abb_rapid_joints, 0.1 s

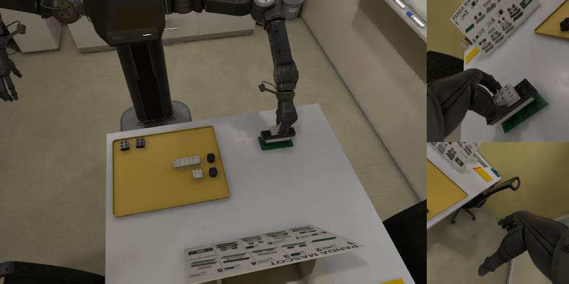R joints 27 107 -7 128 93 -66 38, 409 -352 1058, 0 0 -100, 100 0 0, 81, tips 13 -10 103, 18 89 104, 3 90 105, -11 90 102, -24 88 86. L joints 100 73 -119 79 94 -34 5, 563 485 838, 0 -1 -100, -100 3 0, 27, tips 12 -19 104, 20 -59 105, 5 -59 105, -9 -36 47, -18 -35 42. Torso joints 639. Base. Camera 1183 98 1709, -57 12 -81, 20 98 1
T_ROB_R: MoveAbsJ [26.7,107.3,-6.9,127.8,93.4,-65.9,37.6], vmax, fine, tool0;
T_ROB_R: g_MoveTo 80.6;
T_ROB_R: Set_thumb [12.6,-10.4,103.3];
T_ROB_R: Set_index [17.7,89.0,104.3];
T_ROB_R: Set_middle [3.3,89.6,105.3];
T_ROB_R: Set_ring [-10.5,89.9,102.2];
T_ROB_R: Set_little [-23.7,87.9,85.7];
T_ROB_L: MoveAbsJ [99.6,72.8,-118.7,79.3,94.3,-34.1,4.7], vmax, fine, tool0;
T_ROB_L: g_MoveTo 27.0;
T_ROB_L: Set_thumb [11.7,-19.4,104.4];
T_ROB_L: Set_index [19.6,-59.0,105.3];
T_ROB_L: Set_middle [5.3,-59.0,105.1];
T_ROB_L: Set_ring [-8.6,-36.1,46.6];
T_ROB_L: Set_little [-18.2,-34.7,42.5];
Set_torso [639.3];
Set_base [0.0,0.0,0.0];

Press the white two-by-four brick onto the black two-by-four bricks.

T_ROB_R: Set_thumb [12.5,-10.3,103.3];
T_ROB_R: Set_index [17.8,89.0,104.3];
T_ROB_R: Set_ring [-10.6,89.9,102.2];
T_ROB_L: MoveAbsJ [99.1,72.7,-118.9,79.3,94.2,-33.4,4.8], vmax, fine, tool0;
T_ROB_L: g_MoveTo 12.0;
T_ROB_L: Set_thumb [13.3,-33.0,100.6];
T_ROB_L: Set_index [19.0,-52.8,104.0];
T_ROB_L: Set_middle [5.5,-51.8,103.0];
T_ROB_L: Set_ring [-8.7,-36.3,46.3];
T_ROB_L: Set_little [-17.9,-34.7,42.5];
Set_base [-0.1,0.1,0.0];
